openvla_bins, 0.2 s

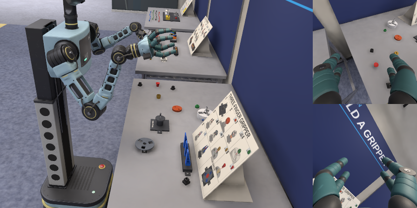R 58 -257 1134, 97 -23 -11, -20 -42 -88, 76, tips 19 -46 131, 19 46 131, -19 46 131, -19 -46 131. L 2 -346 1850, 64 77 4, -46 42 -78, 110, tips 19 63 131, 19 -63 131, -19 -63 131, -19 63 131. Base. Camera 837, 6 -86 -50

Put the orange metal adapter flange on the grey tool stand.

132 139 168 161 94 151 173 128 128 128 128 128 128 128 128 128 128 128 128 128 128 128 128 128 128 252 128 128 128 128 128 128 128 128 128 128 128 128 128 128 128
